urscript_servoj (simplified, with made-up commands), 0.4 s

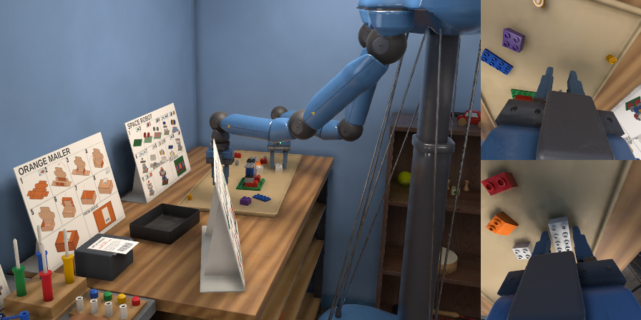R joints 26 5 95 0 -100 55, 431 -384 27, 0 0 -100, -99 -16 0, 44. L joints -21 38 54 0 -92 109, 610 9 75, 0 0 -100, 100 -3 0, 30. Torso joints 746. Base. Camera 251 1839 706, 15 -95 -28, -99 -15 0
right: servoj([0.4469, 0.0923, 1.6527, 0.0000, -1.7446, 0.9661])
right: rq_move(137)
left: servoj([-0.3708, 0.6551, 0.9510, -0.0001, -1.6056, 1.9068])
left: rq_move(175)
set_torso([0.746])
set_base([0.000, 0.000, 0.0000])

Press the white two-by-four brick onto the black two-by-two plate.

right: servoj([0.4465, 0.0919, 1.6537, -0.0003, -1.7454, 0.9665])
right: rq_move(245)
